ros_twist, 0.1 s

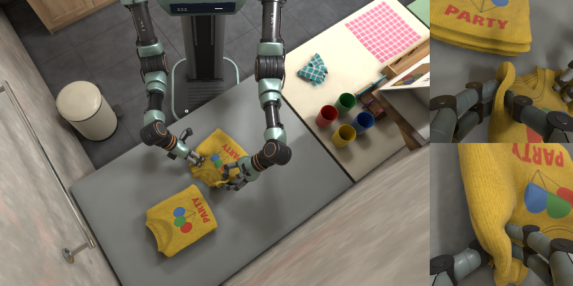R 611 -40 20, 20 60 -78, 62 54 57, 2, tips 0 -8 142, 12 11 145, -12 12 145. L 708 59 68, 20 -67 -71, -86 -47 20, 0, tips 0 8 144, 12 -9 146, -12 -8 146. Base. Camera 955 -1 1197, -33 2 -94, 4 100 1

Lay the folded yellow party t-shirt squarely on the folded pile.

right_twist: {linear: {x: 0.000, y: 0.000, z: 0.000}, angular: {x: 0.00, y: 0.00, z: 0.00}}
right_gripper: {position: 0.000}
right_thumb: {thumb_x: 0.000, thumb_y: 0.140, thumb_z: -0.085}
right_index: {index_x: 0.000, index_y: -0.129, index_z: -0.054}
right_middle: {middle_x: 0.000, middle_y: -0.115, middle_z: -0.058}
left_twist: {linear: {x: 0.000, y: 0.000, z: 0.000}, angular: {x: 0.00, y: 0.00, z: 0.00}}
left_gripper: {position: 0.000}
left_thumb: {thumb_x: 0.000, thumb_y: 0.000, thumb_z: 0.000}
left_index: {index_x: 0.000, index_y: 0.000, index_z: 0.000}
left_middle: {middle_x: 0.000, middle_y: 0.000, middle_z: 0.000}
cmd_vel: {linear: {x: 0.000, y: 0.000}, angular: {z: 0.00}}
